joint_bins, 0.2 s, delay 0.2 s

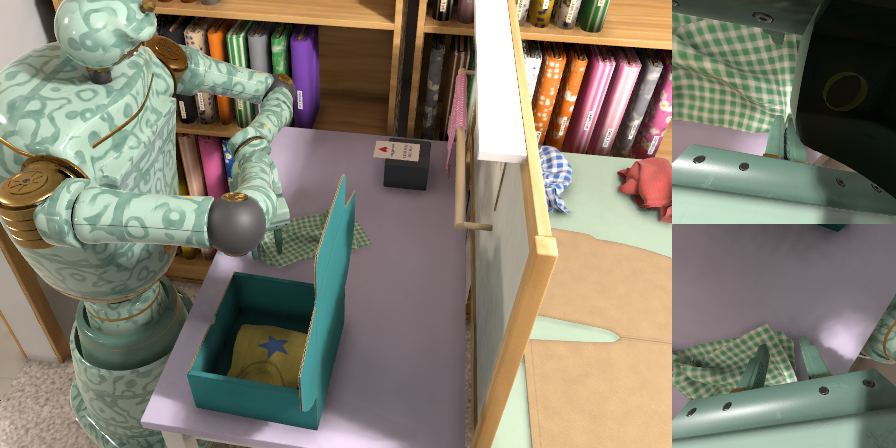R joints 104 3 -112 110 -120 81 148, 361 35 36, 3 1 -100, -89 -45 -3, 43. L joints 66 41 -82 138 96 -117 64, 324 127 22, 6 -5 -100, -93 -38 -3, 4. Torso joints 250. Base. Camera 663 -865 944, -12 74 -66, 99 16 0

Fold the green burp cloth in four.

128 128 128 128 128 128 128 100 128 128 128 128 128 128 128 3 128 128 128 128
